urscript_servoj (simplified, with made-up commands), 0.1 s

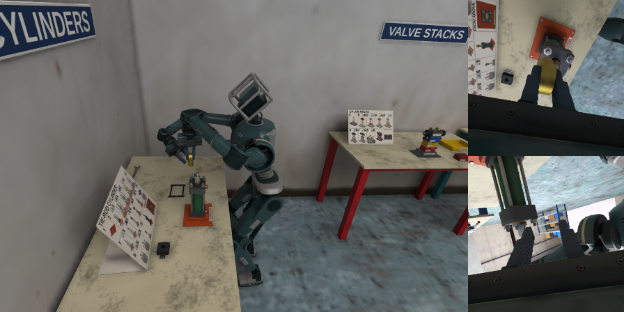R joints 96 11 -99 67 -16 79 90, 410 97 244, -65 63 -43, -70 -71 1, 38. L joints 132 53 -101 105 120 -105 148, 389 241 339, 0 0 -100, -100 -7 0, 18. Torso joints 352. Base. Camera 358 1361 967, -14 -86 -48, -99 13 5
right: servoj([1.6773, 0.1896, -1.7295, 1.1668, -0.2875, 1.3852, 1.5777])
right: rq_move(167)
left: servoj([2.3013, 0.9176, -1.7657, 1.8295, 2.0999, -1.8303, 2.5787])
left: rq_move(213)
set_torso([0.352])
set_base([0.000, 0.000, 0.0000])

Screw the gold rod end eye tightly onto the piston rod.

right: servoj([1.5954, 0.0311, -1.6789, 0.9637, -0.2182, 1.3874, 1.5555])
left: servoj([2.4215, 1.0173, -1.8498, 1.8940, 2.1380, -1.8659, 2.6167])
left: rq_move(227)
set_base([0.000, 0.000, 0.0003])
